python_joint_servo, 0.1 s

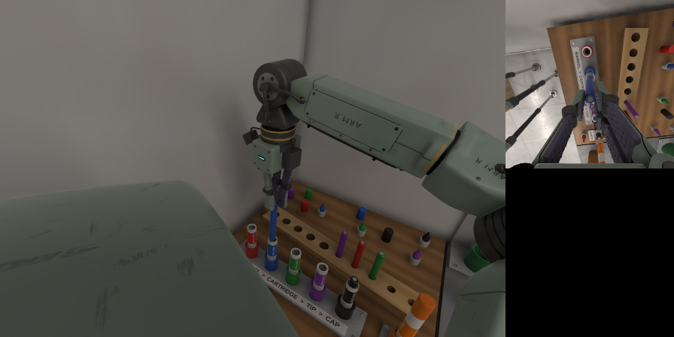R joints -10 114 -74 97 -64 102 7, 430 425 1031, 1 0 -100, 96 29 1, 14. Torso joints 612. Base. Camera 198 80 1364, 39 76 -52, 89 -46 0
arm.servo_j([-0.182, 1.993, -1.285, 1.687, -1.115, 1.781, 0.118])
arm.gripper.move(0.014)
torso.move(0.612)
base.move(0.000, 0.000, 0.000)

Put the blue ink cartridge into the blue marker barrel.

arm.servo_j([-0.176, 1.978, -1.297, 1.708, -1.128, 1.764, 0.123])
arm.gripper.move(0.010)
